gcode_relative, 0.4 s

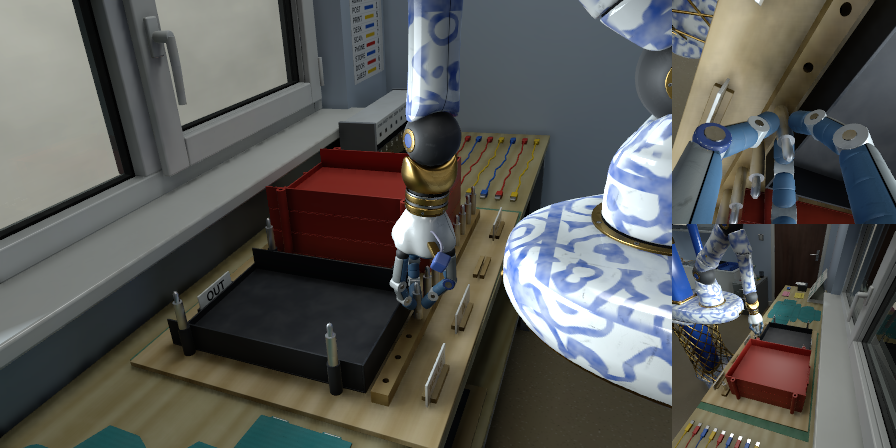R 361 -16 66, 9 0 -100, 100 0 9, 11, tips 0 -13 147, 12 6 148, -12 7 147. Base. Camera 152 642 519, 41 -81 -42, -90 -42 -8

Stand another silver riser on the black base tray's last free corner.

G91 G1 X-0.3 Y-1.3 Z16.8 A0.0 B0.0 C0.0 S0.0
M100 (thumb) 0.0 13.3 -7.4
M100 (index) -15.5 -8.5 -10.8
M100 (middle) 13.6 -8.3 -10.5
